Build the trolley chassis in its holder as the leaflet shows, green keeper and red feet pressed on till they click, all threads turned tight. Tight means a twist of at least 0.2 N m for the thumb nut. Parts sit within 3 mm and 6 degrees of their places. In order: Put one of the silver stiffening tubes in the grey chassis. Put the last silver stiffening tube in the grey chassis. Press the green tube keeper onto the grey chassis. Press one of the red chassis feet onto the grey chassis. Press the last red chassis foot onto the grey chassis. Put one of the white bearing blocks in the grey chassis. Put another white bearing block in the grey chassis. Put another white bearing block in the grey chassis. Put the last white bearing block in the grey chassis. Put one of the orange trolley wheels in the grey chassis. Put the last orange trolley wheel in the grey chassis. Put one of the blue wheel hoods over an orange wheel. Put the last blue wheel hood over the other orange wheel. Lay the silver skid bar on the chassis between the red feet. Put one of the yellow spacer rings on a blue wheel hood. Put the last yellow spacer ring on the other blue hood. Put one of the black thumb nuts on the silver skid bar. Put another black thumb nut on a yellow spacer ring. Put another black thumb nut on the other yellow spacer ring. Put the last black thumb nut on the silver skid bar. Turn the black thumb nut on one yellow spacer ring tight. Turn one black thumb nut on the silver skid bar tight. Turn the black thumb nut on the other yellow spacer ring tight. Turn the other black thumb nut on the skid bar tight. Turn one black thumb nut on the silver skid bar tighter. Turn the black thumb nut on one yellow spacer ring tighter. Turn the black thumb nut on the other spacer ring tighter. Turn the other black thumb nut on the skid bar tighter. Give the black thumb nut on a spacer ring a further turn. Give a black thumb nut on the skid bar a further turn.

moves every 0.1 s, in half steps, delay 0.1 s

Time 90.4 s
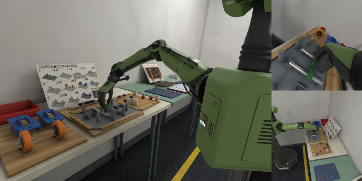C515 R461581457498600497439497421013t514533624i524562625m506561625r489543556e532500455

R501510498
R501510498
R500508500500500500500
R500506500
hold
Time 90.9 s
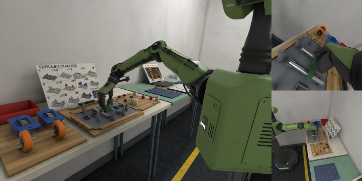C515 R461582457498600498438497421013t515533624i524562625m506561625r489543556e532501455

Rt503518494
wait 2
R500506500498506499500
R500506500496508498500
R502510501498506499500
R502514501
hold
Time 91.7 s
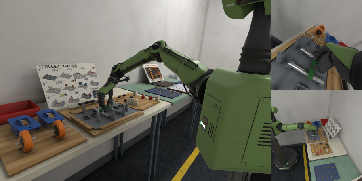C515 R460582457499600497435497424013t514533624i524562625m506561625r489543556e532502455

hold
R502514501t505518494i497489496
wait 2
R502520501500502500500
R502524501500504500500
Rt503519493i499492498m499491496
